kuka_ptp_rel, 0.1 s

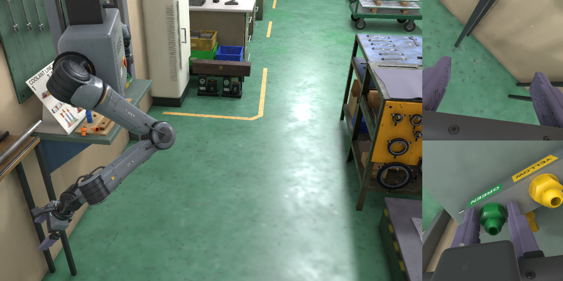R joints -28 94 -80 49 25 42 -37, 2 -858 850, 0 0 -100, 58 82 0, 36. L joints -51 -10 46 128 -55 -22 -136, 196 379 818, 66 -7 -74, 26 -91 32, 94. Torso joints 455. Base. Camera -276 1398 1791, -8 -84 -53, -99 10 -1

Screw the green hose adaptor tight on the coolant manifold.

R: PTP_REL {A1 -1.12, A2 -0.47, A3 0.93, A4 -0.99, A5 0.70, A6 0.84, A7 -9.36}
R: GRIP(22.3)
